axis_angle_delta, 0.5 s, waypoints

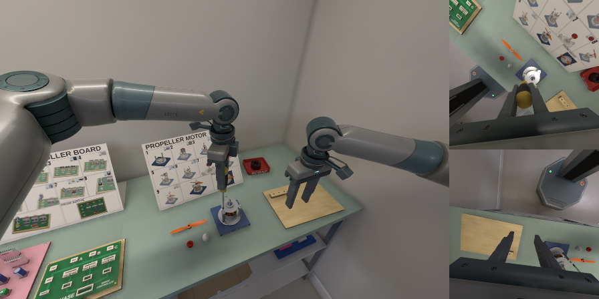R 470 -338 188, 1 0 -100, -16 99 0, 56. L 551 -100 245, 0 0 -100, 89 -45 0, 29. Base. Camera 142 -22 666, 80 -17 -57, -20 -98 0

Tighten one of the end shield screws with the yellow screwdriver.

right position: -0.2 -0.5 0.0; rotation: -0.26 0.94 0.21 0.5
left position: 0.1 0.1 -0.1; rotation: -0.12 0.30 -0.95 0.2; gripper: 1.9
base: 0.0 0.0 -0.1
